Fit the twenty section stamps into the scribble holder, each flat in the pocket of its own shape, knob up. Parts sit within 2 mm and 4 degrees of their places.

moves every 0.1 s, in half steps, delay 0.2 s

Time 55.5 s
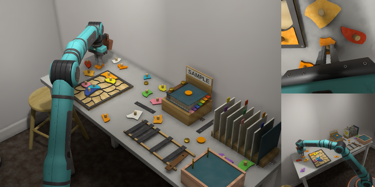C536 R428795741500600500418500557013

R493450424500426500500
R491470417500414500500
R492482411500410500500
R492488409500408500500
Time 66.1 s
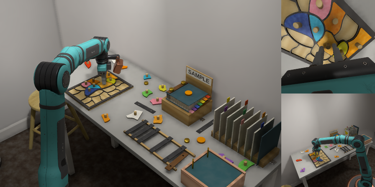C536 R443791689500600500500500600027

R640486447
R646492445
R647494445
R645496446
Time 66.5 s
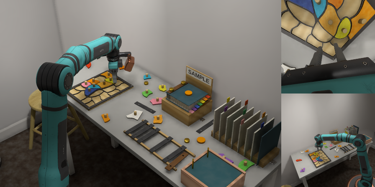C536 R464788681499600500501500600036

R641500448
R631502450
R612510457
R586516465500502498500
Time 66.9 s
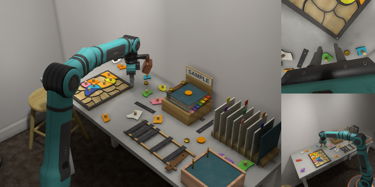C536 R484788674499600500501500600036

R554522477
R526522488
R510516496
R502508498
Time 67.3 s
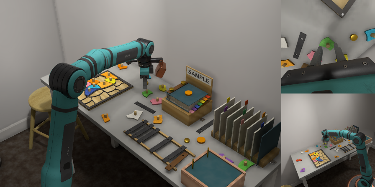C536 R498791669500600500502500600036

hold
hold
hold
R498512498
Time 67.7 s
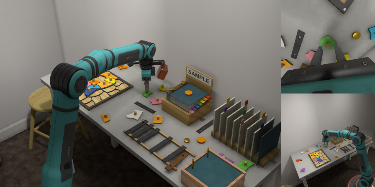C536 R498793669500600500502500600036

R498524500500500500494
R496534500
R498532500
R498522498
R500512498500500500470
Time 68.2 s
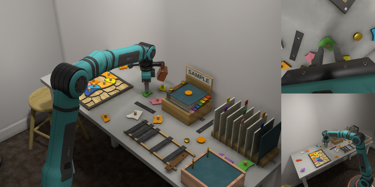C536 R498797669500600500502500600030

R498502496
R500498498
hold
hold
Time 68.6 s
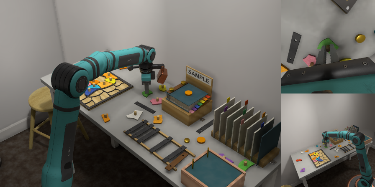C536 R498799669500600500502500600013

R498482498
R492466498500498500500
R470440499502492500500
R440426501502482500500
R402434505502462500500
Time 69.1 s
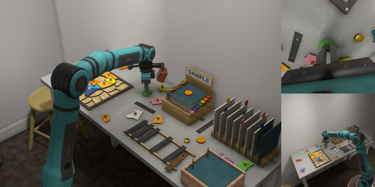C536 R496793669500600500500500600013

R372456508500440500500
R351476510500424500500
R343488510500418500500
R340492510499416502500
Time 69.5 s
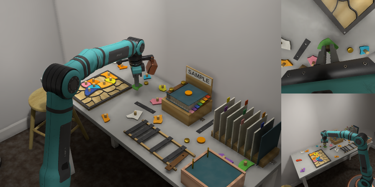C536 R476787671501600500468500595013

R338494510499414502500
R338494509501414503500
R338494510500412503500
R338492508501414501500
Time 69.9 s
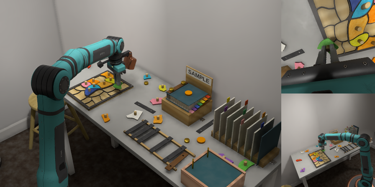C536 R453786673501600500432501574013

R337494510501412502500
R338494509501414502500
R340496511501414502500
R346502510501422502500
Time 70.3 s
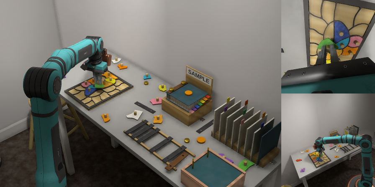C536 R424785675501600500404501528013

R356512508500432502500
R386530506500450502500
R418544503500470502500
R456546501
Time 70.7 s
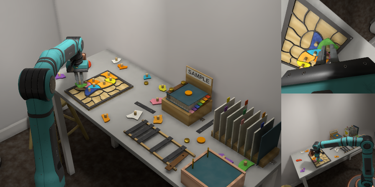C536 R404787676500600500400500494013

R480538500
R492522497
hold
hold
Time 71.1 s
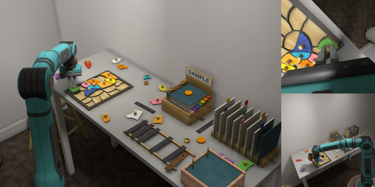C536 R398794677500600500401500488013

R500498498
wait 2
R500502498500498500500
R500504498
R500508498
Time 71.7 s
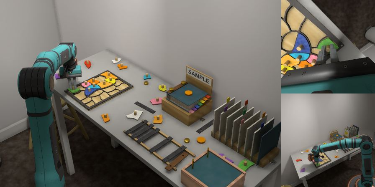C536 R398794677500600500401500488013

R500508498
R500508498
R500508498
hold
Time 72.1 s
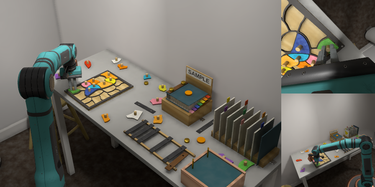C536 R398796677500600500401500488013

hold
hold
R500500498500500500514
hold
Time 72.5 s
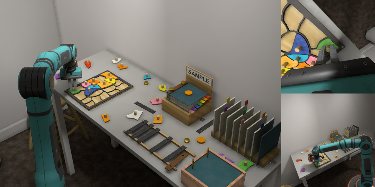C536 R398797677500600500401500488013

hold
hold
R498488498
R498472500
R486456516500510500500
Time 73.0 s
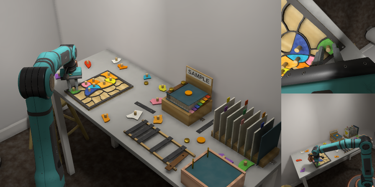C536 R398797677500600500401500488027

R470444545500526500500
R451448575500548500500
R436464595500570500500
R429480607500584500510
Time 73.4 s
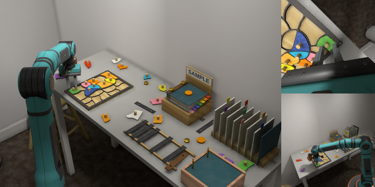C536 R394790682500600500400500499027

R426490611500592500500
R427496614502596500500
R426498614502596499500
R429504607502588499500
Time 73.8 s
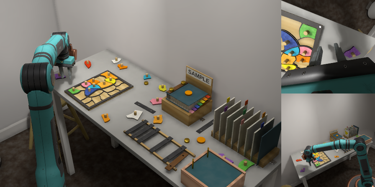C536 R385787698500600500408500540037

R438512593500574500500
R454518569501552501500
R472524540501530501500
R486520515502514501500
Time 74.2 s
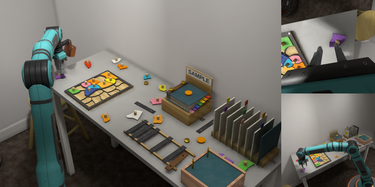C536 R374789715501600500437501577037

hold
hold
hold
R501498498
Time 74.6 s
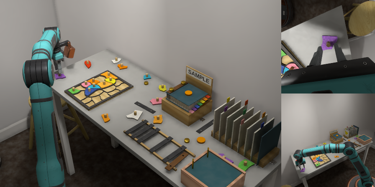C536 R371792719500600500444500583037

hold
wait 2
R499510497
R499524497500500500494
R501532498
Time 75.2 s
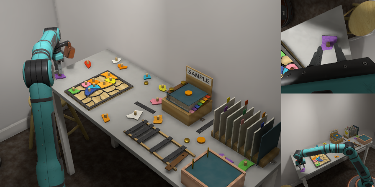C536 R371793719500600500444500583037

R501532498
R501522498
R499512497500500500470
R499502497
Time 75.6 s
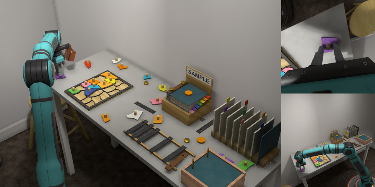C536 R371798719500600500444500583031

hold
hold
R501482496
R504464493500498500500
R525438478500488500500
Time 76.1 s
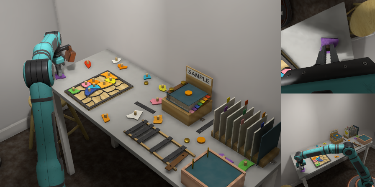C536 R371799719500600500444500583013

R549424460500474500500
R576432441502450501500
R591454426500428500500
R602476419501414498500
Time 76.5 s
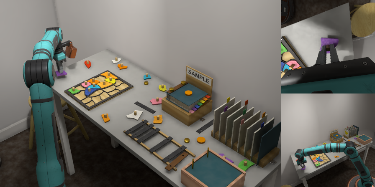C536 R379788713500600500431500572013

R605488416501408499500
R606492414500406500500
R606492414500406500500
R607494415499406498500
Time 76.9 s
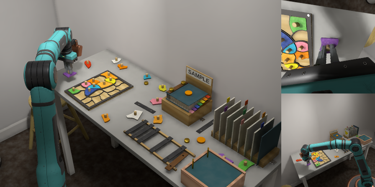C536 R396786700500600500404499529013

R607494415500406498500
R608494415500404498500
R607494413500404500500
R605494414500404500500
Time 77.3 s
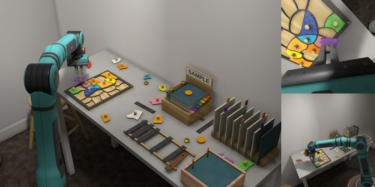C536 R411786688500600500401500484013

R606494415500406500500
R605500416501408498500
R602508418499416497500
R586526431498436499500
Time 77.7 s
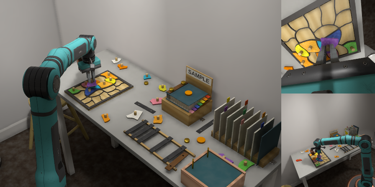C536 R428785675499600500423500436013

R565542446499458499500
R538546467
R518538485
R506522491
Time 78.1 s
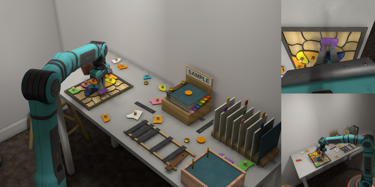C536 R440791665500600500445500417013

R502510496
hold
hold
hold
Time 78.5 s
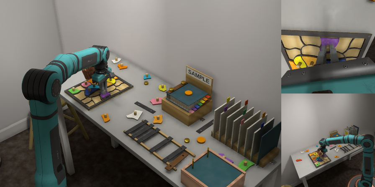C536 R441794665500600500446500416013

R499500498500498500500
R498504497
R498508497
R498510497
R499508498
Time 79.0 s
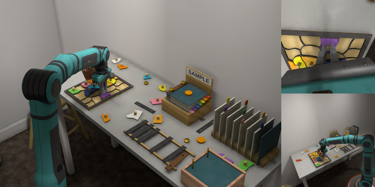C536 R441795665500600500446500416013

R501506497
R501504497
hold
hold
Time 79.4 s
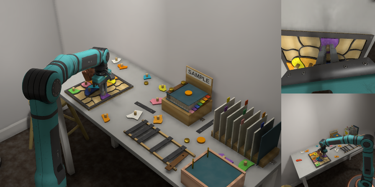C536 R441797664500600500446500416013

R499498498500500500514
hold
hold
hold
R501494497
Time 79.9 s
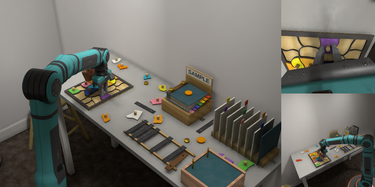C536 R441797665500600500446500416027

R502482496
R510464489
R532450465
R562444437501502502500
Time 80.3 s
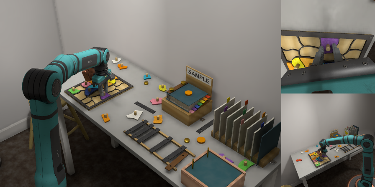C536 R441795664500600500446500416027

R591456409501504502500
R610474390500506500510
R618488381
R620494377499506498500
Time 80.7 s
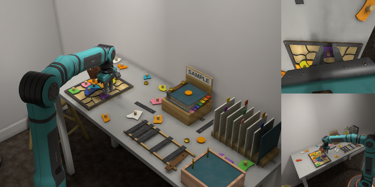C536 R453788652499600500445500417029

R619498379
R614502384499506498500
R600508399
R582516415
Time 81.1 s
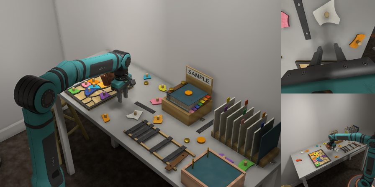C536 R474788631499600500442500418037

R554522445499502498500
R528526470
R509520489
hold
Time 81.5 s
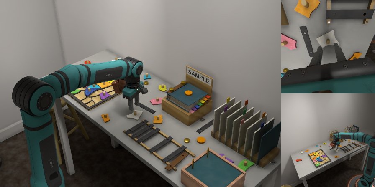C536 R483791623500600500441500419037

hold
hold
hold
R499512498
R497526500500500500494
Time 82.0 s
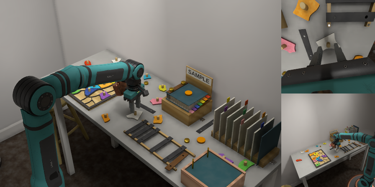C536 R483792623500600500441500419037

R497534500
R497534500
R497524500
R499514498500500500470
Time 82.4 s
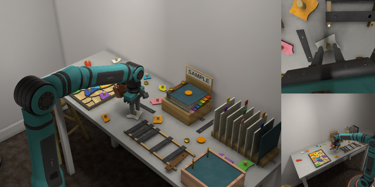C536 R483797623500600500441500419031

R500504500
R500498500
hold
hold
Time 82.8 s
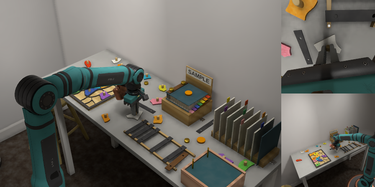C536 R483799623500600500441500419013

R497482500
R492464503502502499500
R471440514502514499500
R445426530500530500500
R419436546500552500500
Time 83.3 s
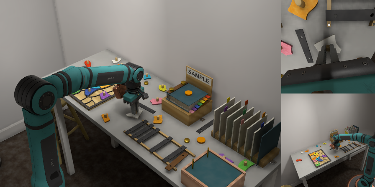C536 R482795624500600500440500420013

R401456556501572502500
R393478561501586501500
R389490563502594501500
R386494564502596501500
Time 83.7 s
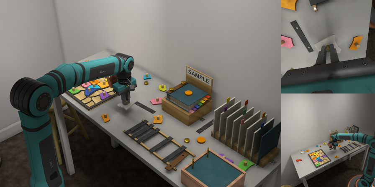C536 R468787632500600500416500445013

R385494565502596501500
R387494564502596501500
R387496563502598502500
R387496563502598502500
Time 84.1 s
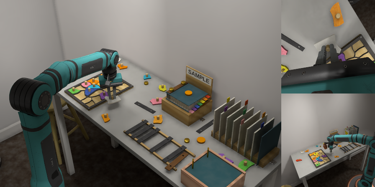C536 R448786644501600500400501502013

R387494565500598502500
R387494563500596500500
R388496564500596500500
R387500564501594502500
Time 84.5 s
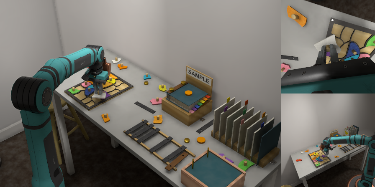C536 R430785655500600500416501554013

R389508561501588502500
R405526552501568501500
R429542540502546501500
R458546523
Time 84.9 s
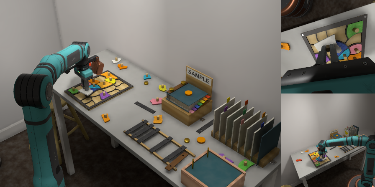C536 R413788664500600500448500585013

R478540510
R492524502500504500500
hold
hold
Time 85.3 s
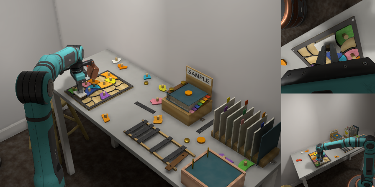C536 R409794667500600500454500589013

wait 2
R500500496
R500504496
R500508496
R500510496
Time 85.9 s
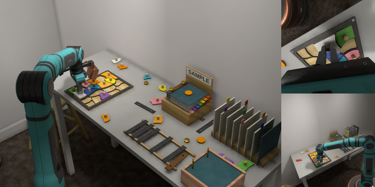C536 R409795667500600500454500589013

R500510496
R501508498
hold
hold
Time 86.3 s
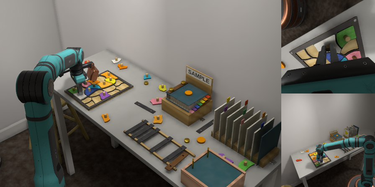C536 R409797666500600500454500589013

R499500497500498500515
hold
hold
hold
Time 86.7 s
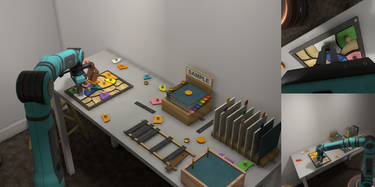C536 R409797666500600500454500589022

R501494498
R502480496
R508464489
R530448461502502501500
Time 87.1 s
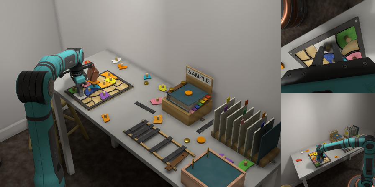C536 R409797666500600500453500588028

R554442429
R579454397500504500500
R593470377500504500509
R603488366498506499500
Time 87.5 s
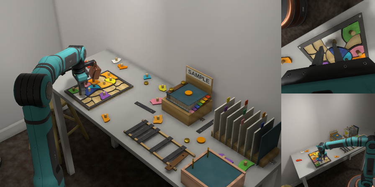C536 R416789658500600501454499589028

R606496361500506500500
R604500362498506499500
R600502368499506497500
R588508385
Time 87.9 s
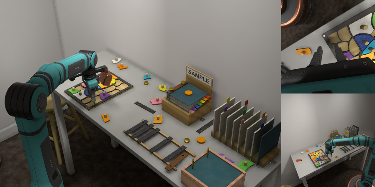C536 R432788637499600501457499590037

R572516406499504497500
R548522438
R525526465
R508520486
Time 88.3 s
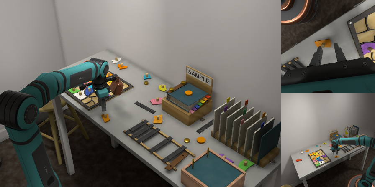C536 R445790621500600501459499591037

hold
hold
hold
hold
